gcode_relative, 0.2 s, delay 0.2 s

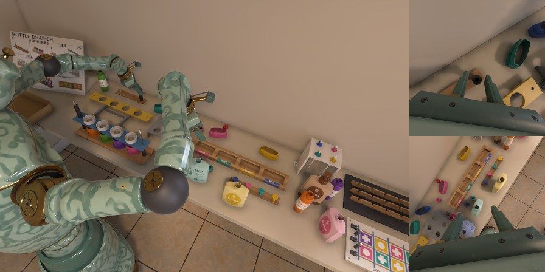R 505 -326 333, 35 -21 -91, -50 -87 0, 63. L 697 270 75, 39 -23 -89, -51 -86 0, 36. Base. Camera 80 -655 902, 55 39 -74, 65 -76 8

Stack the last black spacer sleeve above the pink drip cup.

T2 G91 G1 X-0.3 Y0.5 Z-0.1
